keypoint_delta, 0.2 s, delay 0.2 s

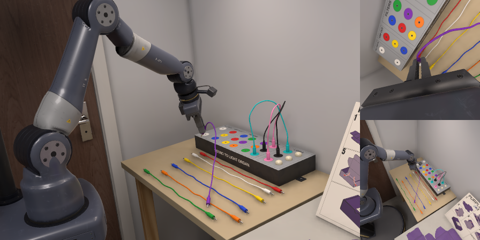R 29 431 1252, 24 95 20, -11 23 -97, 9. Base. Camera 554, -3 30 95, 99 11 0

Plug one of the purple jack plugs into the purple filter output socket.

R537504504563477481577466498 B500500500
